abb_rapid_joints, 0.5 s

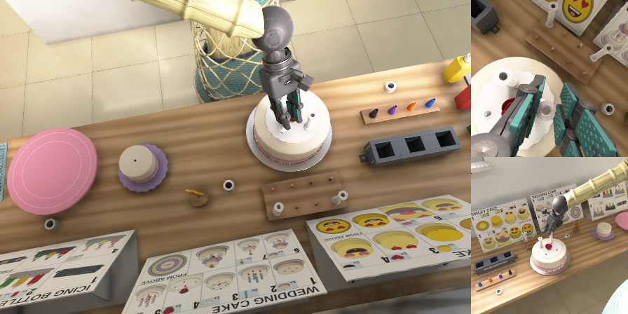R joints 133 30 53 116 -85 -53 64, 727 -34 210, 42 11 -90, 28 -96 1, 23. Torso joints 544. Base. Camera 1046 -216 915, -33 3 -94, 25 97 -6
MoveAbsJ [133.0,30.3,53.3,115.5,-85.2,-52.6,63.8], vmax, fine, tool0;
g_MoveTo 22.7;
Set_torso [544.4];
Set_base [0.0,0.0,0.0];

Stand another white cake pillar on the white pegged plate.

MoveAbsJ [132.7,29.8,52.6,115.7,-86.4,-52.1,64.7], vmax, fine, tool0;
g_MoveTo 0.0;
Set_base [0.1,0.0,0.0];
